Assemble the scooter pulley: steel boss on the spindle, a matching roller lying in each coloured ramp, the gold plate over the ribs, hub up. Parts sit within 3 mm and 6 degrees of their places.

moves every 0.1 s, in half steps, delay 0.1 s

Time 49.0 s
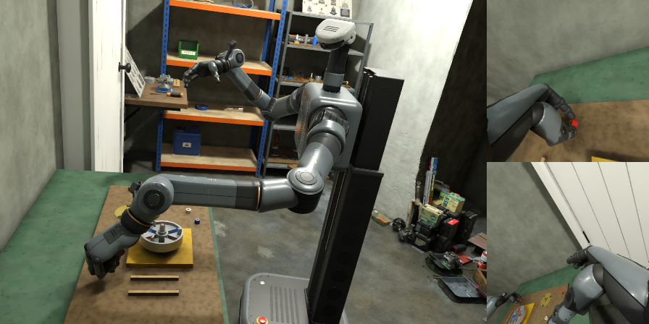C523 R467576612498538408400504504096t517487622i529606623m506607625r482607621e546618694 L437653427491597523577493564003t515469624i524443626m506457569r487459561e546606461

L505516493548488521500
L504516495537490516500
L503514499522494510500
L500512500509498504500
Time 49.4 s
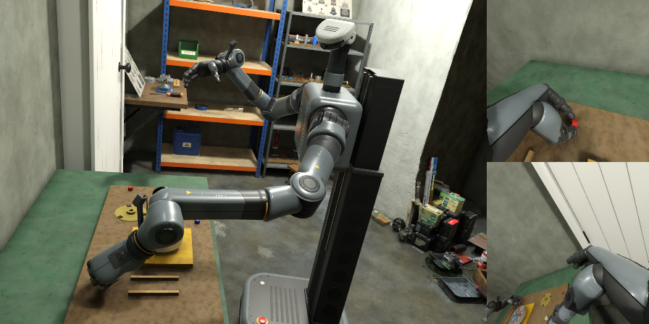C523 R467576612498538408400504504096t517487622i529606624m506607625r482607621e546618694 L437656427474582551573482566003t515469624i524443626m506457569r487459561e548609461

L500506500
hold
L500506500
hold
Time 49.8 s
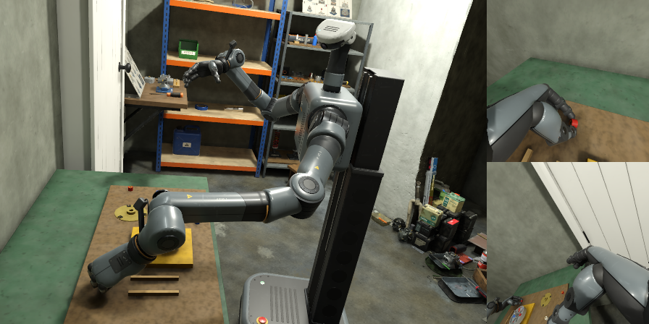C523 R468576612498538408400504504096t517487622i529606624m506607625r482607621e546618694 L437657427473581553573482566003t515469624i524443626m506457569r487459561e547610462

hold
Lt502494499
Lt502495499i500505498
Lt501498500i500502500
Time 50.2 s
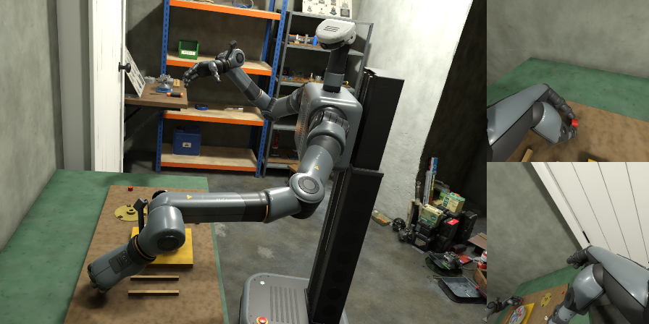C523 R468576612498538408400504504096t517487622i529606624m506607625r482607621e546618694 L437657427473581553573482566003t516469624i524443626m506457569r487459561e547610462

Lt499500500i500499500
Lt499501500i500498500
Lt500502500i500498500
Lt500503500i500497500
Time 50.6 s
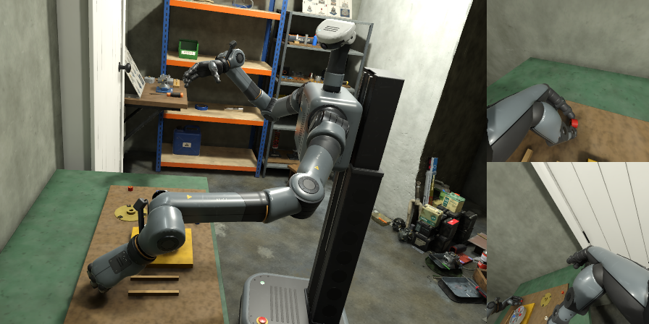C523 R468576612498538408400504504096t517487622i529606624m506607625r482607621e546618694 L437657427473581553573482566005t515471624i524442625m506457569r487459561e547610462

Lt501505500i501492500m500500501r500500501
Li501489500m500500503r500501503
Lt501501500i501489500m500500504r500501504
Lt501498500i501491500m500500504r500501504
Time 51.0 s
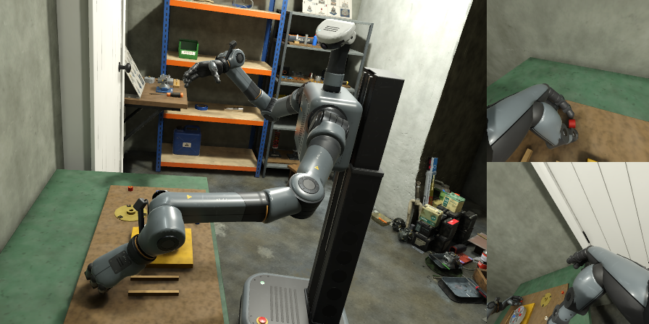C523 R468576612498538408400504504096t517487622i529606624m506607625r482607621e546618694 L437657427473581552573482566012t516476624i525437624m506457571r487459563e547610462

L500502500t501499499i501492500
L500494500496504498500i501493500
L497486501491514496500
L493482501477532492500i500500501
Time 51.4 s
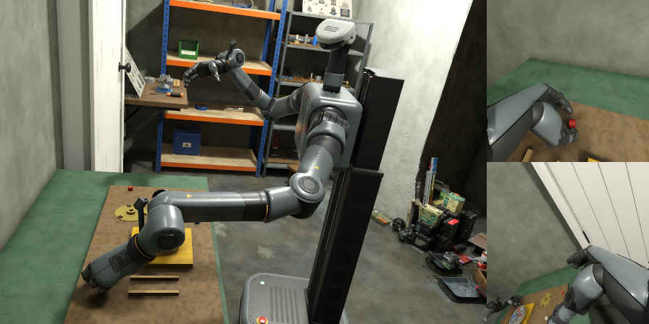C523 R467576612498538408400504504096t517487622i529606624m506607625r482607621e546618694 L437656427475582552575482564015t517474623i526428624m506457574r487460566e547610462

L492482503465550489500i499504501
L491482505460558491500i499505500
L492484508459558495500
L497488507457558499500i500502500
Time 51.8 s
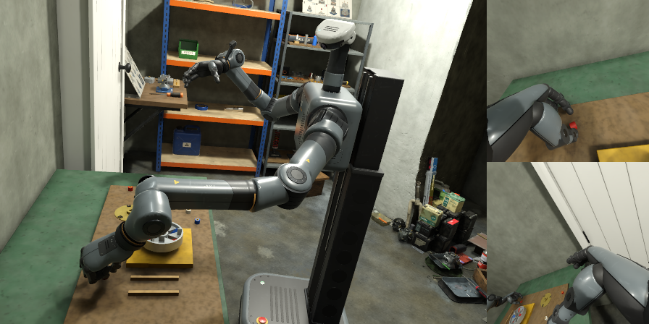C523 R467576612498538408400504504096t517487622i529606624m506607625r482607621e546618694 L436653427497594534593490536014t517474623i525432625m506457574r487460566e539606464

L499490506457560503500
L499492508458560510500
L499492508461558514500
L503494508463558519500
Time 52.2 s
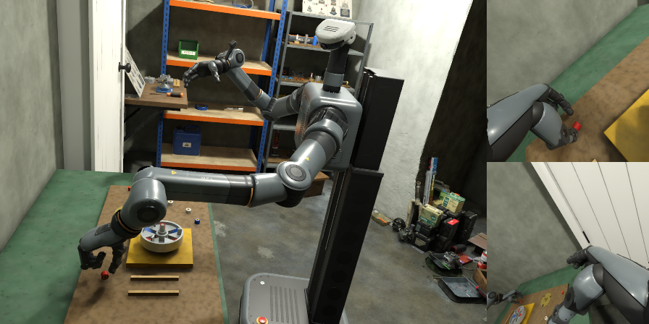C523 R467576612498538408400504504096t517487622i529606624m506607625r482607621e546618694 L436651428500600502600500494013t517475623i525433625m506457574r487460566e538604464

L506496507464560522500
L507498505466560527500
L506500502472556529500
L506502502478548525500
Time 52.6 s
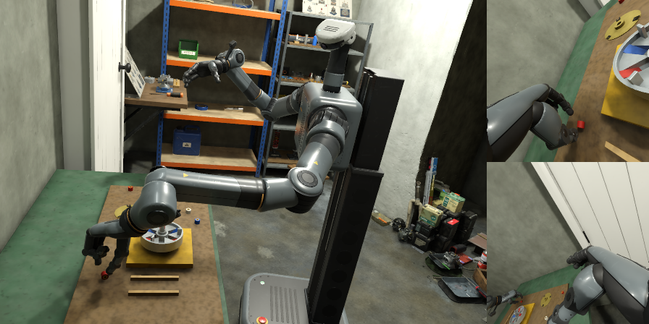C523 R467576612498538408400504504096t517487622i529606624m506607625r482607621e546618694 L436650429478596480586509450013t517475623i525433625m506457574r487460566e545606461

L506504502484538521500
L504506502491526516500
L503506499496514509500
L500502500498506504500
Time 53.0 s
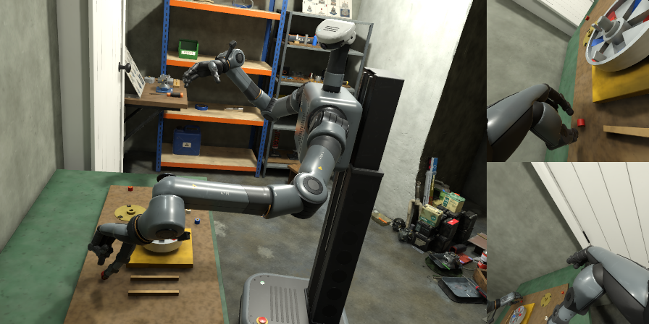C523 R467576612498538408400504504096t517487622i529606624m506607625r482607621e546618694 L436651429459589478569514429013t517475623i525433625m506457574r487460566e549609461

L500504500
hold
hold
hold
L506504502500502500500
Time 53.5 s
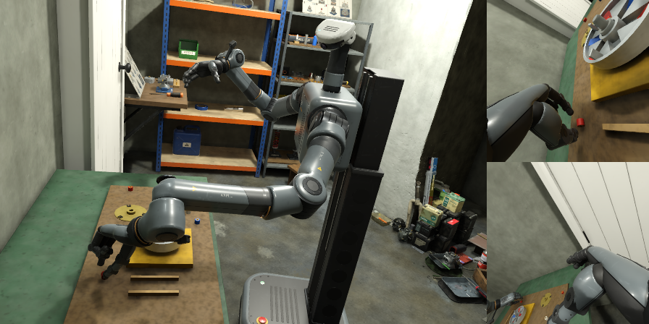C523 R467576612498538408400504504096t517487622i529606624m506607625r482607621e546618694 L436652429458588478568515428013t517475623i525433625m506457574r487460566e548610461

L508510501500506500500t500499501i500503500
L508514501t500497501i499505500
L504514502500502500500t500496500i499505500
L502510501500502500500t500494500i499505500
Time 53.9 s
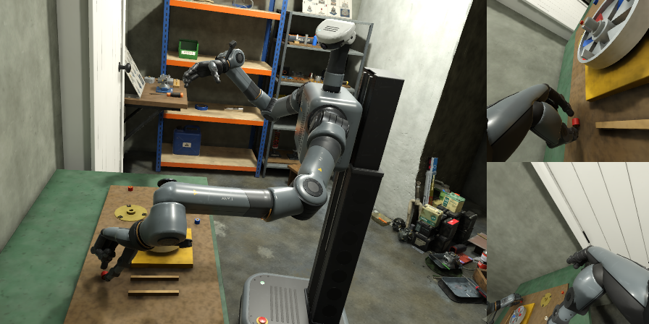C523 R467576612498538408400504504096t517487622i529606624m506607625r482607621e546618694 L437654429458588480566515426010t517473624i525436625m506457574r487460566e549611462

L502506501t500495500i499505500
Lt500495500i499505500
L500502500t500495500i499506500
Lt500499499i500502499
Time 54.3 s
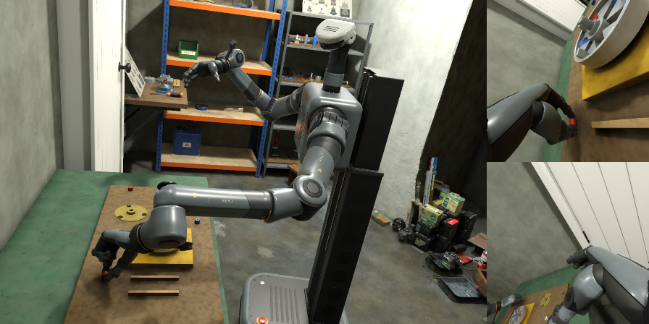C523 R467576612498538408400504504096t517487622i529606624m506607625r482607621e546618694 L438655429457588480565515426002t517468624i525441625m506457574r487460566e549611462

Lt501496499i500505498m500500499r500499499
L500500500m500500497r500500498e502492496
L502490501t501494499i500505499r500500497
L506480507501498498500m500500497r500500497
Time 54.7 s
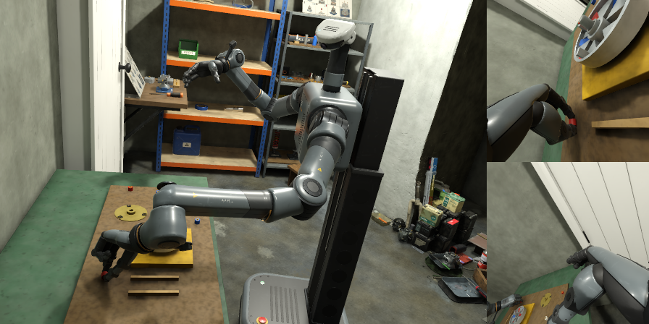C523 R467576612498538408400504504096t517487622i529606624m506607625r482607621e546618694 L438655429458588480566515426001t517467624i524442625m506457572r487460565e549611462

L515468522502494496500
L526460535502490494500
L539450552502488494500
L546446564505486493500
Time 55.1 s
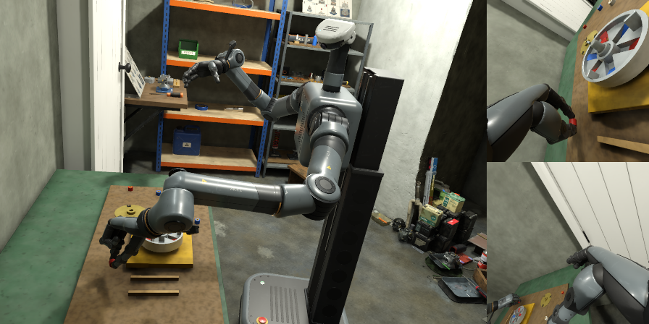C523 R467576612498538408400504504096t517487622i529606624m506607625r482607621e546618694 L442648435462590479570513430001t516467624i524442626m506457570r487460562e556608458

L549450572506484492500
L548458575506484492500
L547470573508486492500i499506498m500499499r500499499
L543484562508486492500
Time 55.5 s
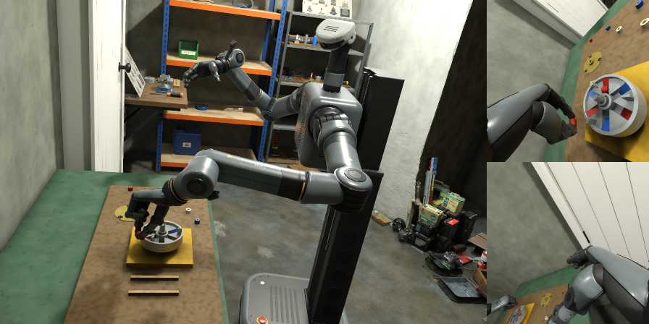C523 R467576612499538408400504503096t517487622i529606624m506607625r482607621e546618694 L453638451469593478579511439001t516467624i524442626m506457570r487460562e572599454

L528502541
L514516519
L504516506
L502512501
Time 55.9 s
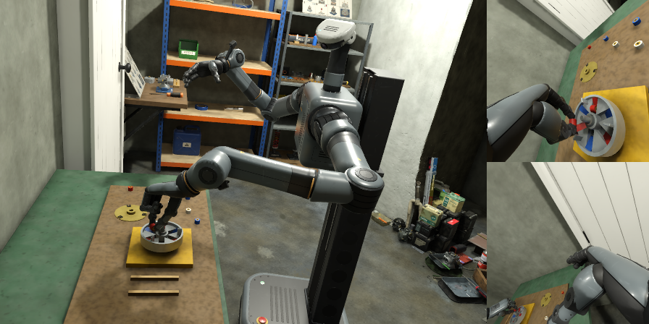C523 R467576612498538408400504504096t517487622i529606624m506607625r482607621e546618694 L458639458473594479582511443001t516467624i524442625m506456569r487459561e579598454

hold
L500502500
L500500500500498500500
hold
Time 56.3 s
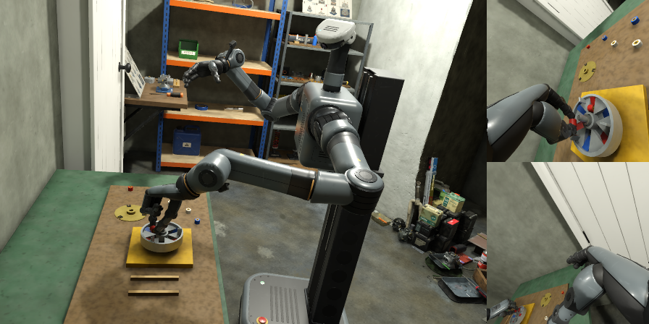C523 R467576612498538408400504504096t517487622i529606624m506607625r482607621e546618694 L459640458473594479582511443001t516467624i524442625m506456569r487459561e579599454

L500500500
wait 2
L500504500502498501500e503496499
L502508501506496502500
L502514501505494504500
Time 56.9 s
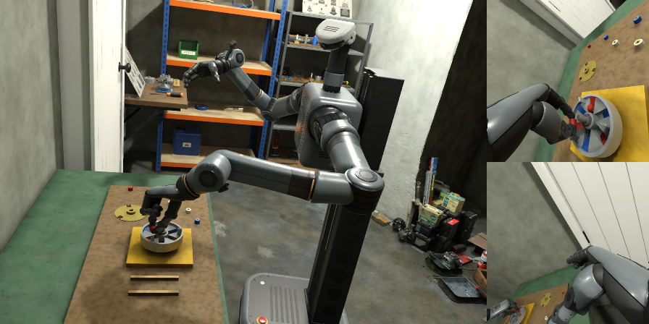C523 R467576612498538408400504504096t517487622i529606624m506607625r482607621e546618694 L459641458473594479583512445001t516467624i524442625m506456569r487459561e579598454

L502516501503496503500
L501516503502498501500
L500512500
L500508500
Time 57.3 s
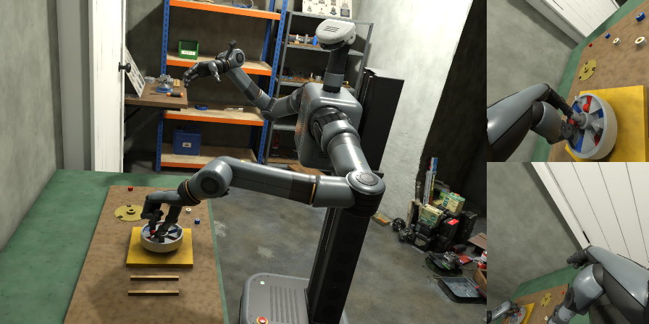C523 R467576612498538408400504504096t517487622i529606624m506607625r482607621e546618694 L459644459472594481584514448001t516467624i524442625m506456569r487459561e581600455

hold
L500502500
hold
hold
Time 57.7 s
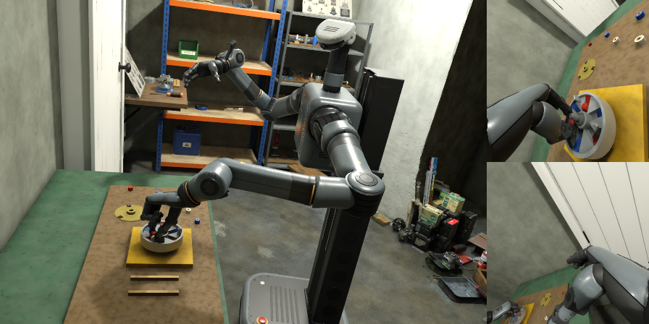C523 R467576612498538408400504504096t517487622i529606624m506607625r482607621e546618694 L459644459472594481584514448001t516467624i524442625m506456569r487459561e580601455

hold
hold
Lt501498499i500503499
Lt500501500i500501500
Li500499500
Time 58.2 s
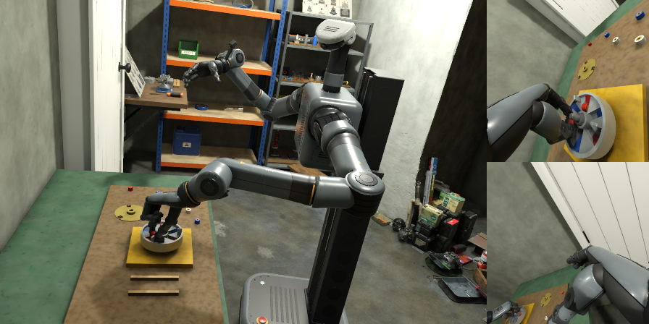C523 R467576612498538408400504504096t517487622i529606624m506607625r482607621e546618694 L459644459472594481584514448001t516467624i524442626m506456569r487459561e580601455

Lt500502500i500498500
Lt500503500i500498500
Lt500504500i500497500
Lt500506500i500495499m500500502r500501502
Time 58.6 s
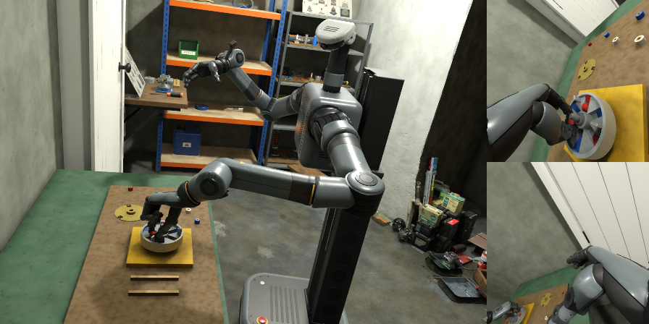C523 R467576612498538408400504504096t517487622i529606624m506607625r482607621e546618694 L459645459472594481584514448003t516468623i525440626m506456569r487459561e580601455

Lt501506500i500497499m500500504r500501504
Lm500500504
Lt501499500m500500503r500500503
L500494500t500497500
